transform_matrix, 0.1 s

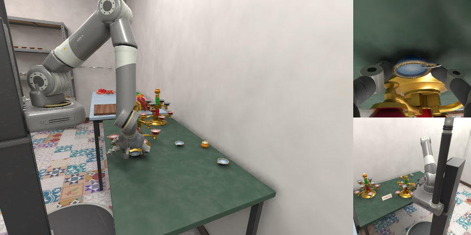R 348 -174 27, 35 45 -82, -71 70 8, 53, tips 0 -39 176, 30 124 157, 0 37 178, -30 124 157. Base. Camera -24 -896 455, 64 71 -28, 75 -66 5
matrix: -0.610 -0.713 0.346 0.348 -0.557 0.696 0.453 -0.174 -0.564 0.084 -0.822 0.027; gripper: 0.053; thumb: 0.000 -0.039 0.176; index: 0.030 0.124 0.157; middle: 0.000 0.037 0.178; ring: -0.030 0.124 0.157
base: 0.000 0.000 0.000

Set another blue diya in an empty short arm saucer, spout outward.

matrix: -0.609 -0.715 0.343 0.348 -0.559 0.694 0.454 -0.174 -0.563 0.085 -0.822 0.027; gripper: 0.037; thumb: 0.000 -0.034 0.175; index: 0.030 0.119 0.162; middle: 0.000 0.029 0.176; ring: -0.030 0.119 0.162
